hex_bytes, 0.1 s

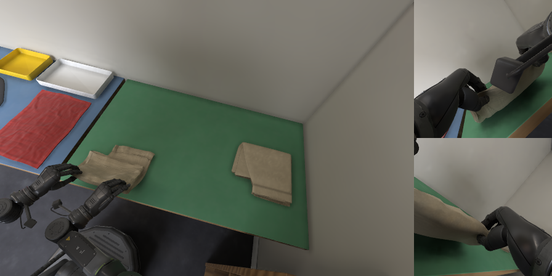R -264 783 250, 51 67 54, 37 -74 56, 6, tips 15 36 123, 21 57 125, 4 57 124, -13 54 122, -28 87 109. L -443 781 291, 51 67 54, -37 74 -56, 5, tips 16 -37 124, 21 -57 126, 4 -56 125, -13 -52 123, -28 -51 109. Base. Camera 885, 9 84 54, 99 -11 0

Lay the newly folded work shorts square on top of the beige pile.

8008537D982F7F17E8FFF8008008008008008008008008008008008008008008007F87AB7D37D180D7F2FFF800800800800800800800800800800800800800800800800800800
